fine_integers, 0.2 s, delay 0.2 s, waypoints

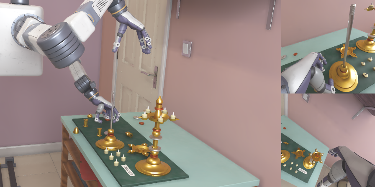R 392 -343 1294, 0 0 -100, 100 0 0, 96, tips 15 -12 123, 21 106 124, 4 106 125, -13 107 122, -28 104 102. L 442 -16 896, -4 -45 -89, -100 5 3, 33, tips 15 -14 109, 15 -79 110, 6 -43 74, -10 -41 66, -21 -39 59. Base. Camera -83 -1474 1440, 41 88 -24, 91 -40 8
39200,-34251,129376,-22207,-22216,-15,9600,1495,-1202,12307,2111,10563,12425,395,10632,12533,-1254,10667,12163,-2814,10435,10223,44182,-1592,89615,19090,-19886,4233,3266,1522,-1362,10917,1538,-7940,10985,637,-4317,7372,-982,-4058,6599,-2113,-3904,5939,0,0,0

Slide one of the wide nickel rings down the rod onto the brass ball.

39215,-34308,129388,-22209,-22215,-9,9600,1492,-1200,12307,2112,10562,12425,393,10631,12533,-1256,10666,12164,-2815,10434,10224,44635,4428,88334,16423,-22027,3736,3212,1509,-1336,10930,1525,-7966,10989,638,-4348,7338,-986,-4062,6577,-2118,-3936,5919,1,-1,0
